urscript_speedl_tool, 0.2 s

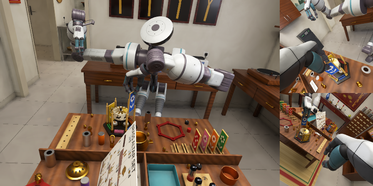R -384 322 1232, 0 100 0, 13 0 -99, 24, tips 21 35 153, 30 80 155, 6 81 154. L 0 439 901, -3 100 5, 83 5 -55, 1, tips 22 -49 153, 31 -71 155, 5 -70 153. Base. Camera 1475, 4 44 90, 100 -8 0

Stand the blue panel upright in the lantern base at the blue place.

speedl(in_tool([0.000, 0.000, 0.000, 0.00, 0.00, 0.00]), a=5) # right
rq_move(203) # right
set_thumb([0.000, 0.000, 0.000]) # right
set_index([0.000, 0.000, 0.000]) # right
set_middle([0.000, 0.000, 0.000]) # right
speedl(in_tool([-0.004, 0.065, 0.167, 0.46, -0.01, 0.02]), a=5) # left
rq_move(255) # left
set_thumb([0.000, 0.000, 0.000]) # left
set_index([0.000, 0.000, 0.000]) # left
set_middle([0.000, 0.000, 0.000]) # left
set_base([0.000, 0.000, 0.00])
